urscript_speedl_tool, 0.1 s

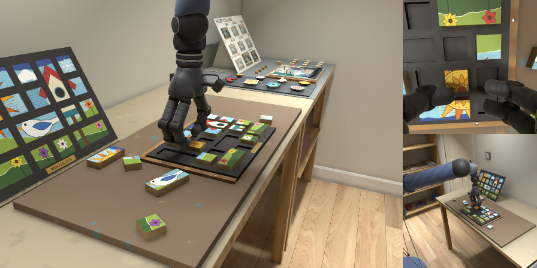R -23 330 779, 0 100 -2, -52 -2 -86, 38, tips 0 -31 158, 15 29 160, -15 29 161. Base. Camera 1190, 1 38 93, 100 -3 0

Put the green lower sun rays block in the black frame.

speedl(in_tool([-0.058, 0.113, 0.003, 0.02, 0.02, 0.63]), a=5)
rq_move(190)
set_thumb([0.000, 0.000, 0.000])
set_index([0.000, 0.000, 0.000])
set_middle([0.000, 0.000, 0.000])
set_base([0.000, 0.000, 0.00])
